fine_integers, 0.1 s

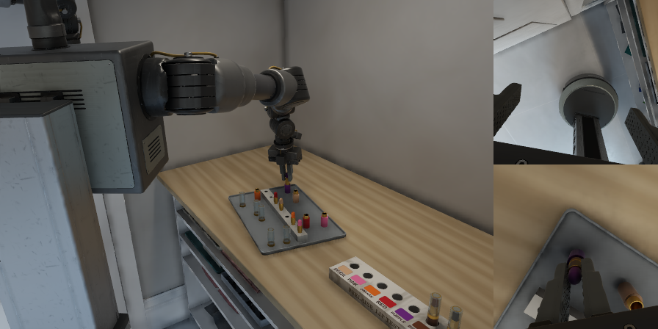R 648 -433 67, 16 -6 -98, -36 -93 0, 13. L 577 258 434, 0 0 -100, 0 -100 0, 110. Camera -712 -467 675, 92 12 -38, 11 -99 -5
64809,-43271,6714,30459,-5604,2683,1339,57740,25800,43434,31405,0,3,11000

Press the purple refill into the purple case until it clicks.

64799,-43307,7952,30476,-5609,2611,0,57817,25736,43475,31411,14,-5,11000
